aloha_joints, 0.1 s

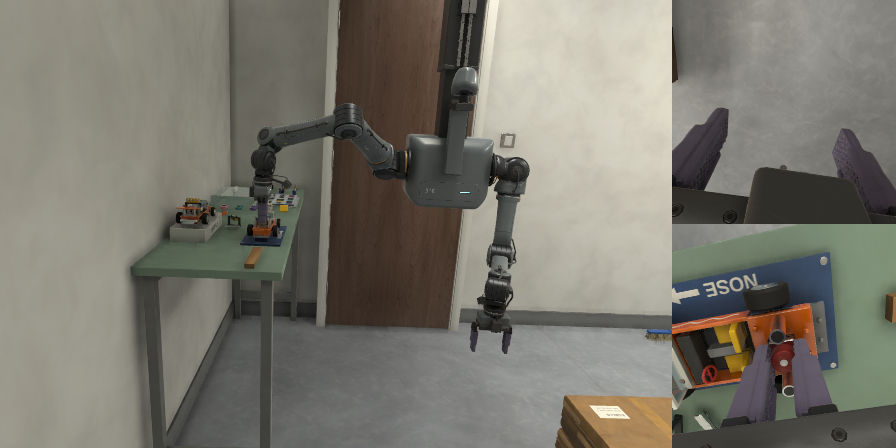R joints 123 22 96 94 68 28 -124, 263 -688 935, 0 -1 -100, 100 6 0, 19. L joints 6 -2 -18 88 -3 -94 21, 450 108 582, 0 0 -100, 0 -100 0, 94. Torso joints 285. Base. Camera 1813 -384 1325, -97 -3 -25, -4 100 5
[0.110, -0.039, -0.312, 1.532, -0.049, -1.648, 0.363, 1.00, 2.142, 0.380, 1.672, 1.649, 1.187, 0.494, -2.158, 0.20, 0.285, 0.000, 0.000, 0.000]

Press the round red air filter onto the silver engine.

[0.110, -0.039, -0.312, 1.531, -0.049, -1.647, 0.363, 1.00, 2.142, 0.381, 1.674, 1.647, 1.187, 0.494, -2.156, 0.36, 0.285, 0.000, 0.000, 0.000]
